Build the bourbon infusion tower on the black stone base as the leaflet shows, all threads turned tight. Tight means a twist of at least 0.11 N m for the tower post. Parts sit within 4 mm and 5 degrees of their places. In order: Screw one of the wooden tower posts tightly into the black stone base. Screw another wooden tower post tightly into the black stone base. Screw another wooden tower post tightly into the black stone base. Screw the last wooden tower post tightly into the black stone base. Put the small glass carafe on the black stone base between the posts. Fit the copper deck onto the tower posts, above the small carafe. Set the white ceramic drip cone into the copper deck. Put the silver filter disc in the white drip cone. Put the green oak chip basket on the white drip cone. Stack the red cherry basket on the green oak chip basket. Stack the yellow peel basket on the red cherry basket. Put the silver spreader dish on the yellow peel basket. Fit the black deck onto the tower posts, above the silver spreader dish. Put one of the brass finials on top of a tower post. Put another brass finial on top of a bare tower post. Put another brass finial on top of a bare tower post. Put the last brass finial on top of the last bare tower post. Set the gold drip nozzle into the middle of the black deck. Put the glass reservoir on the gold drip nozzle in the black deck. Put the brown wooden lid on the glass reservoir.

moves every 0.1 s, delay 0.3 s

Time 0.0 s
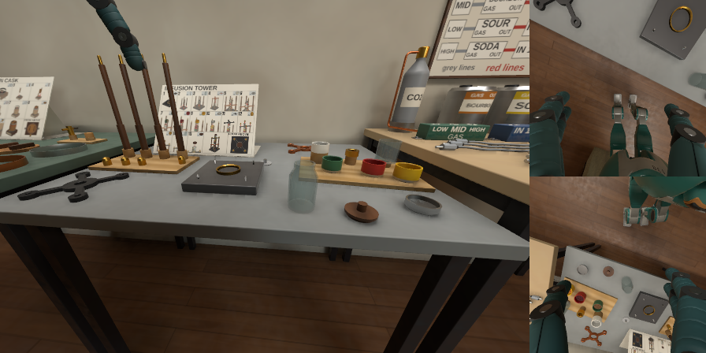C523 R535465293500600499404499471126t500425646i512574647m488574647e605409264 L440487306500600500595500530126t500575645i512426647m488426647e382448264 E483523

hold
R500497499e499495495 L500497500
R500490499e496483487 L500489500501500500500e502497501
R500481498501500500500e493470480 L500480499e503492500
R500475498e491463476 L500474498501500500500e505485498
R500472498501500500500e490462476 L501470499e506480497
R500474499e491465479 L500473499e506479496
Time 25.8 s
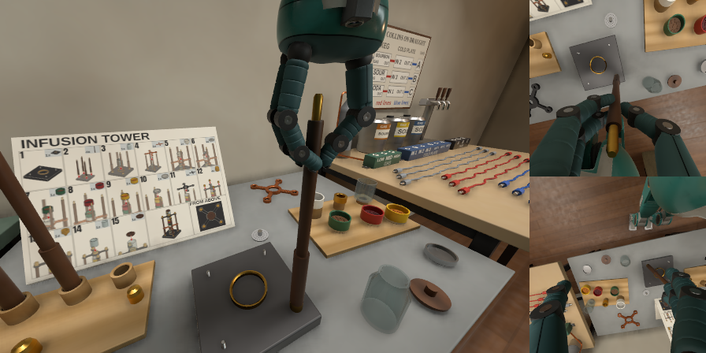C523 R557477284500600500404500471126t500425646i512574647m488574647e621425247 L509512298500600500600500507002t500510644i512488646m488494645e439458273 E483523

L499499501500555500500t500488494
L499499501500555500500t500487494m500504498
L499500502500555500500
L499500502500555500500
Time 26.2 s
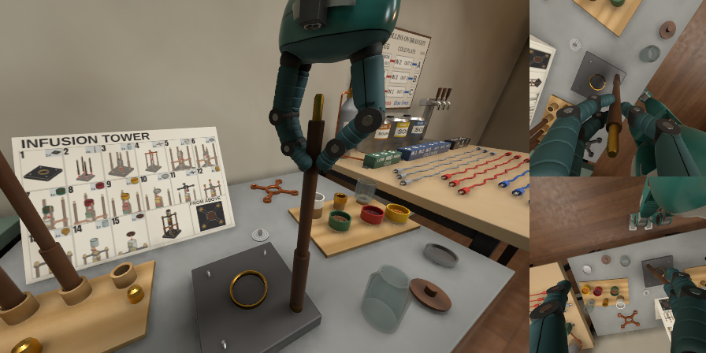C523 R557477285500600500404500471126t500425646i512574647m488574647e622425247 L508512297500600500572500431003t500511644i512488646m488494645e439459273 E483523

L499499502500556500500
L499499502500556500500
L499499502500556500500
L499499502500554500500
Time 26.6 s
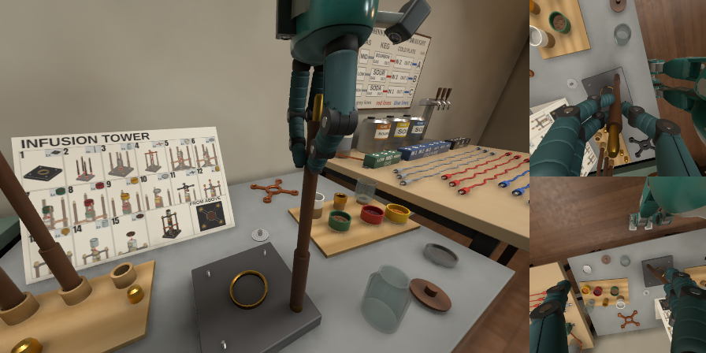C523 R557477285500600500404500471126t500425646i512574647m488574647e622425247 L507512297500600500499500400003t500511644i512488646m488494645e438460273 E483523

L500499502500546500500
L500499502500536500500
L500499501500521500500
hold
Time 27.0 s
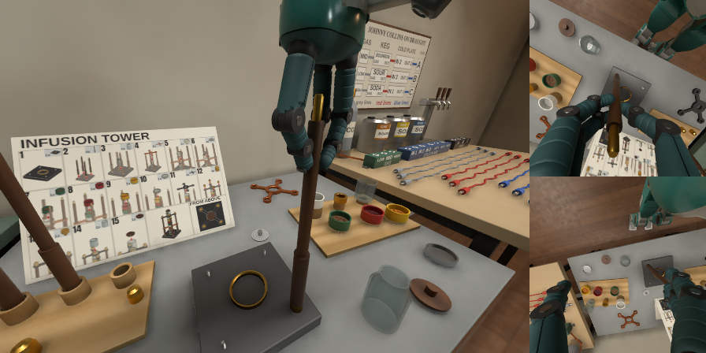C523 R557477285500600500404500471126t500425646i512574647m488574647e621425247 L507512298500600500427500432003t500511644i512488646m488494645e438461273 E483523

hold
hold
L501499501500498499500t500494497i500507497m500502499
L502499501500496499500t500499500i500501500m500501500
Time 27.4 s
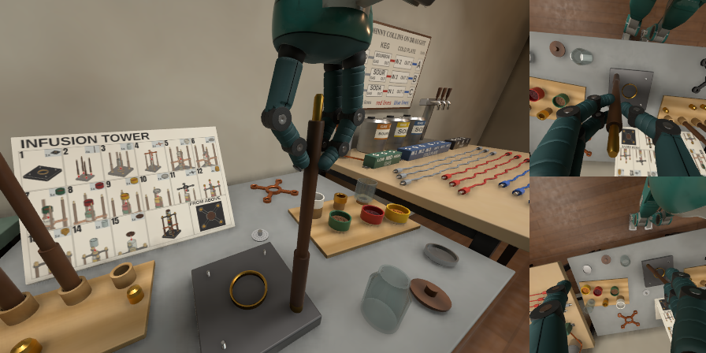C523 R557477285500600500404500471126t500425646i512574647m488574647e621425247 L507512298499600500412499453003t500511644i512488646m488494645e438462273 E483523

L502500501501490500500t500501500i500498500m500498500
L502500501501482500500t500502500i500497500m500497500
L501500500500473499500t500503499i500496500m500495500
L501500500500464499500
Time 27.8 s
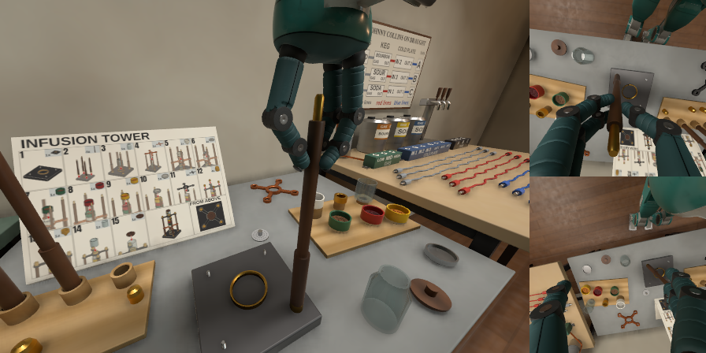C523 R557477285500600500404500471126t500425646i512574647m488574647e622425247 L507512298500600500414500449005t500512645i512487647m488493645e438462273 E483523

L501500499500455500500e501502501
L501500499500448500500
L501500500500444499500
L501499500500443499500
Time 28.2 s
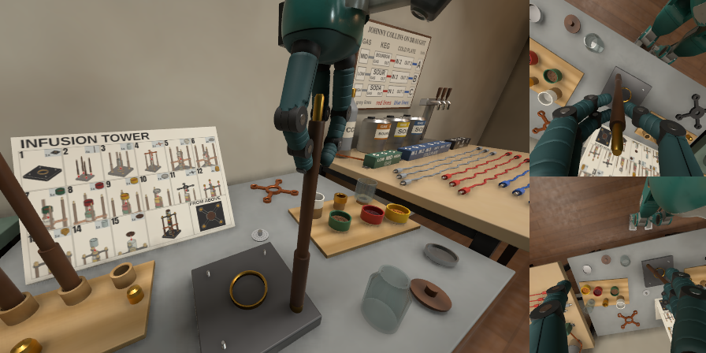C523 R557477285500600500404500471126t500425646i512574647m488574647e622425247 L507512298500600501446501416013t500516645i512483647m488489645e438461273 E483523

L501500500499443499500
L501500501499443500500
L501500501500443500500
L501500501500444500500t500499500
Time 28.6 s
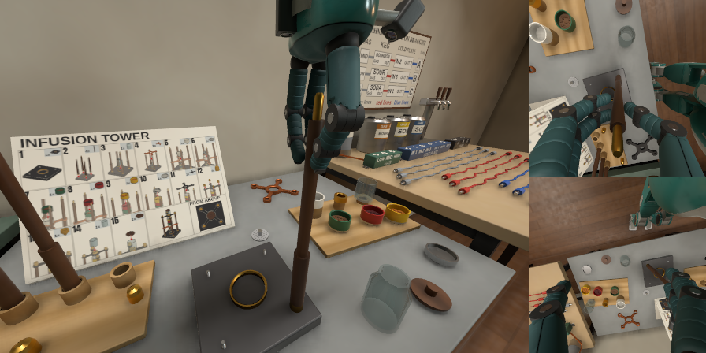C523 R557477285500600500404500471126t500425646i512574647m488574647e622425247 L508512298501600501525501403014t500517644i512483647m488488645e438461273 E483523

L500501501500443499500
L500501500500443499500
L500500500500443500500
L501499501500443500500
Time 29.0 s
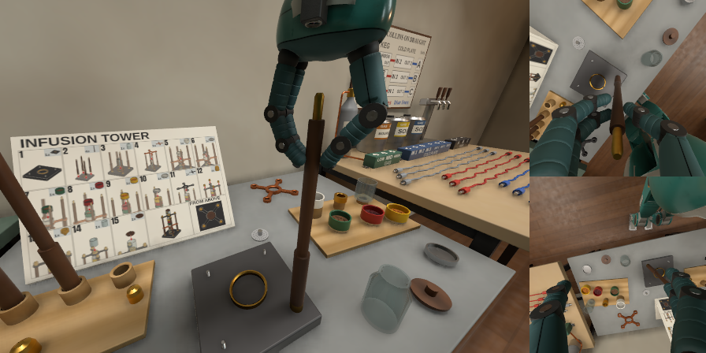C523 R557477285500600500404500471126t500425646i512574647m488574647e622425247 L508512299500600500589500454014t500516644i512483647m488487645e439459273 E483523

L501500501500443499500m500502499
L500500501500444499500
L499500501499444500500
L499500502499443500500m500503499
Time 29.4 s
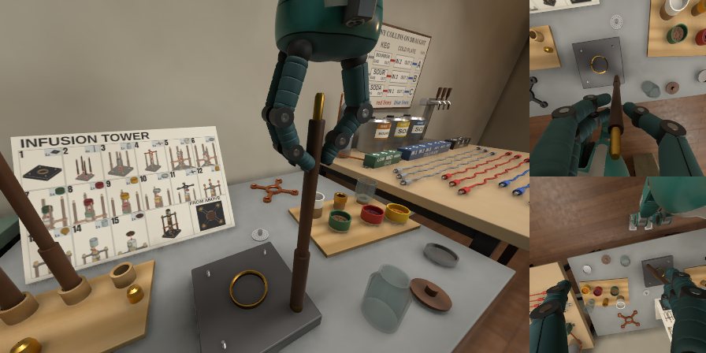C523 R557477285500600500404500471126t500425646i512574647m488574647e622425247 L508512299500600501593499537014t500516644i512483647m488486646e439458273 E483523

L499500501500443499500
L499500501500443499500m500504499
L499500500500443500500
L499500500500443500500
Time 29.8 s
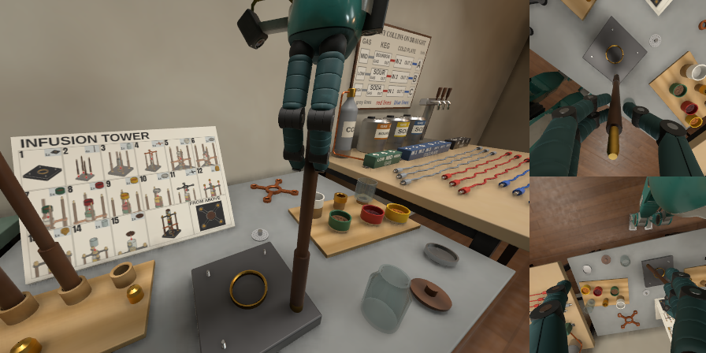C523 R557477285500600500404500471126t500425646i512574647m488574647e622425247 L508512299500600500534500594014t500516644i512483647m488487645e439456273 E483523

L499500500500443500500m500503499
L499500500500443499500
L499500499500443499500
L499500499499445499500m500499500
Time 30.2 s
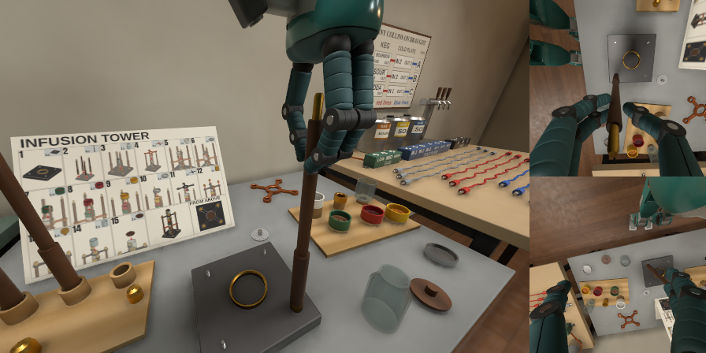C523 R557477285500600500404500471126t500425646i512574647m488574647e622425247 L508512299500600501462499593013t500516644i512483647m488489645e438454272 E483523

L500500499499453500500
L500500500500463500500e501491498
L500500500500479500500t500501501m500496501
Lm500495502
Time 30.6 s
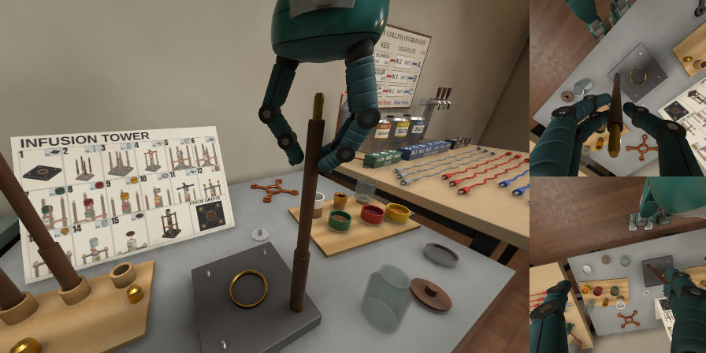C523 R557477285500600500404500471126t500425646i512574647m488574647e622425247 L507512299501600500403500525012t500516644i512483647m488490645e438451272 E483523

Lt500502501
Lm500497501
Lt500496500i500505499m500503500
L499500500500501500500i500506500m500505500
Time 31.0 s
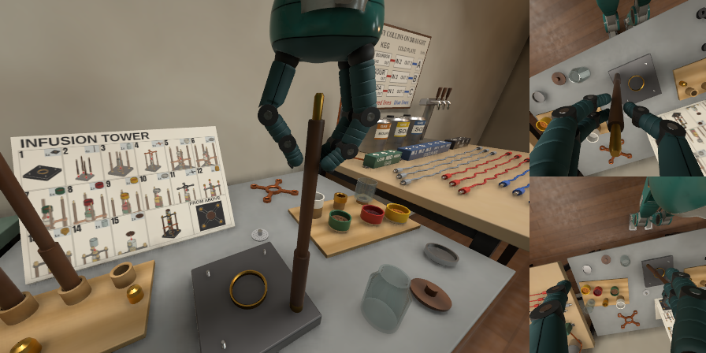C523 R557477285500600500404500471126t500425646i512574647m488574647e622425247 L507512299500600500400500499016t500517645i512483647m488485646e439449271 E483523

L498500499500502500500t500495500
L499500500500505500500t500499500i500501500m500500499
L499500500500508500500t500494497i500506497m500504498
L500500501500514500500t500491496i500508496m500506497
L500500501500521500500t500492496
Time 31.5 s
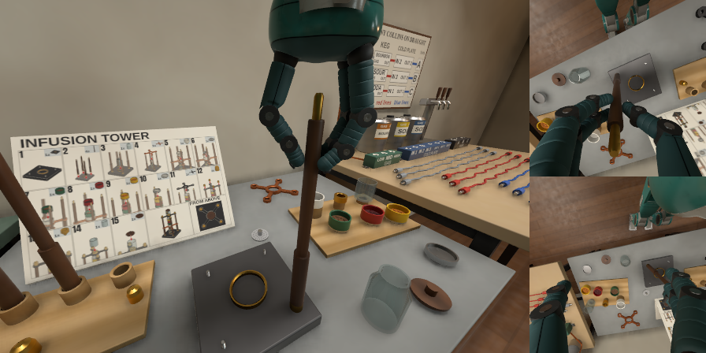C523 R557477285500600500404500471126t500425646i512574647m488574647e622425247 L507512298500600500400500501009t500513645i512486647m488488647e438449271 E483523

L500499501500530500500t500490496i500510496m500506498
L500499501500539500500t500488494i500512495m500507497
L501499502500547501500t500487493i500514494m500508496
L501499502500552501500t500486493i500515494m500509496
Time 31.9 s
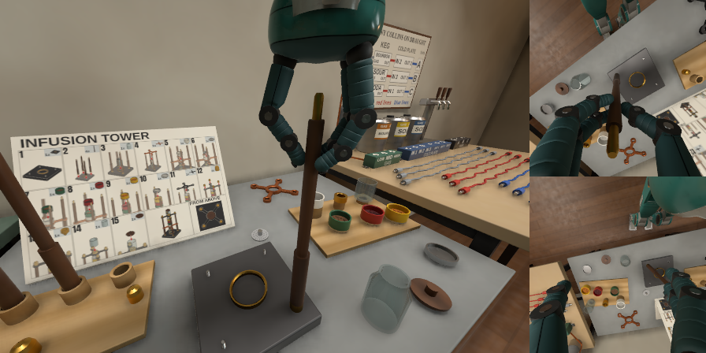C523 R557477285500600500404500471126t500425646i512574647m488574647e622425247 L507512299500600500402500521005t500511644i512487646m488491645e438450272 E483523

L501499501500555500500t500487494m500509497
L501499501501556500500t500486493i500516493m500510496
L501499501501556500500t500483491i500518492m500511495
L500499500500556501500t500482490i500519491m500513494
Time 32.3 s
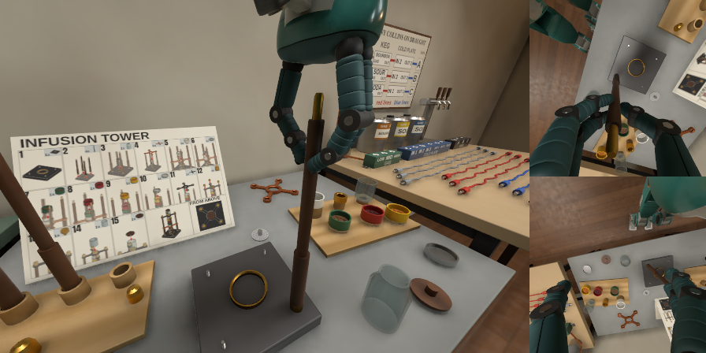C523 R557477285500600500404500471126t500425646i512574647m488574647e622425247 L507512299500600500437500577003t500510644i512487646m488492644e439452272 E483523

L500499500500556501500i500520491
L500499500500556500500
L500499500501555500500t500482491i500519492
L499499501501555500500m500512495
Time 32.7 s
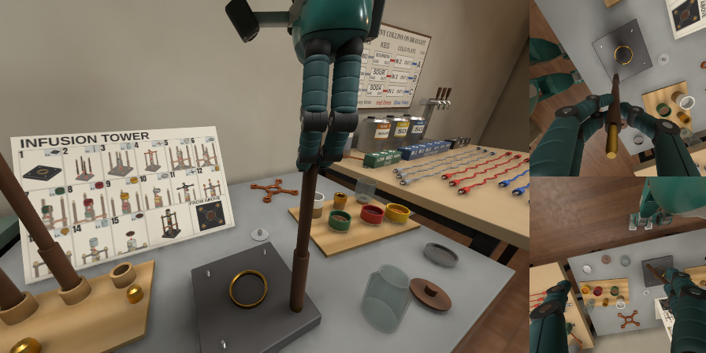C523 R557477285500600500404500471126t500425646i512574647m488574647e622425247 L508512299500600500515500599003t500509644i512487646m488492645e439455273 E483523

L499499501500556501500
L499499500500556501500t500483491i500518492m500511495
L499500500501556500500i500517493
L499500501501555500500t500484492i500516493m500510496
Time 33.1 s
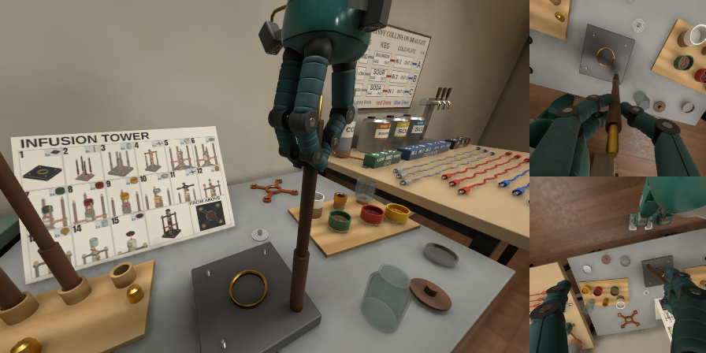C523 R557477284500600500404500471126t500425646i512574647m488574647e622425247 L509512299500600500583499556002t500510644i512487646m488493644e439457273 E483523

L499499501500555500500t500485492m500509496
L499499501500556500500i500515494
L499499502500556500500t500485493
L499499502501555500500i500514494m500508496
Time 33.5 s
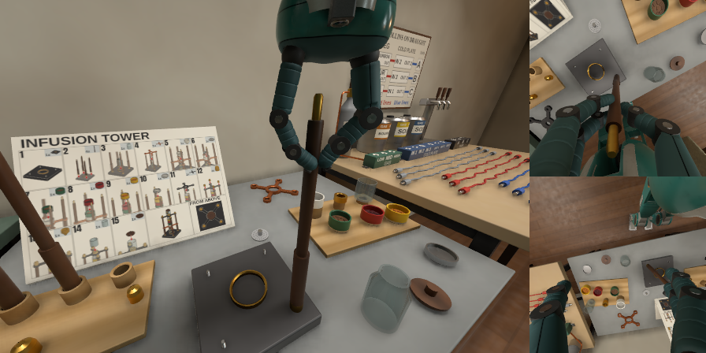C523 R557477285500600500404500471126t500425646i512574647m488574647e622425247 L508512298500600501597500477003t500510644i512488646m488493645e439458273 E483523

L499499502501556500500
L499499502500556500500
L499499502500555500500t500486493i500513495m500507497
L499499502500555500500
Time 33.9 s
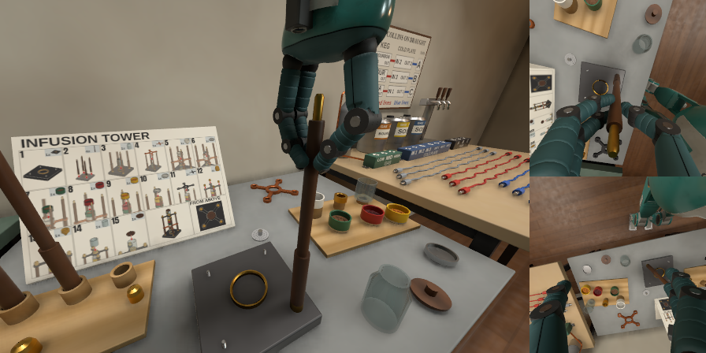C523 R557477285500600500404500471126t500425646i512574647m488574647e622425247 L508512297500600500548500412003t500511645i512488646m488493645e439460273 E483523

L499499502501556500500i500512495m500506497
L499499502501555500500
L500499502500546500500e500505500
L500499501500536500500
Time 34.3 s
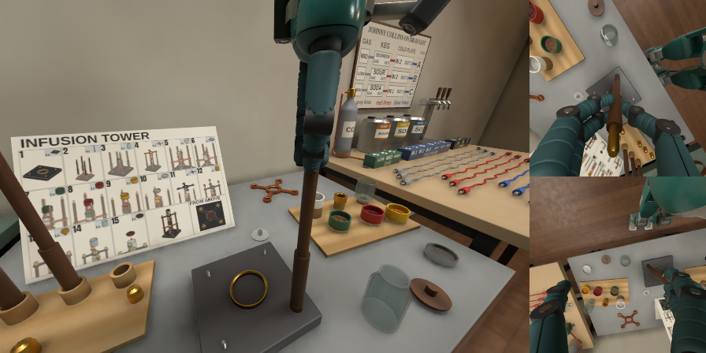C523 R557477285500600500404500471126t500425646i512574647m488574647e622425247 L507512298500600500469500405003t500511645i512488647m488493645e438461273 E483523

L500499501500521500500
Lt500489495i500511495m500504498
Lt500491496i500510496m500503499
Li500509496
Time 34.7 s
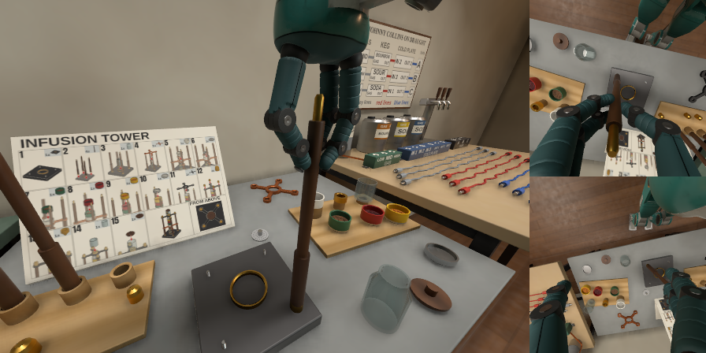C523 R557477285500600500404500471126t500425646i512574647m488574647e622425247 L507512298500600500415500447003t500511644i512488647m488493645e438463273 E483523

Lt500493497i500507497m500503499
L501499501500498500500t500498499i500503499m500501499
L502500501500496500500t500501500i500499500m500499500
L502500501500491500500t500502500i500498500m500498500
L501500500500484500500t500502500i500496500m500496500
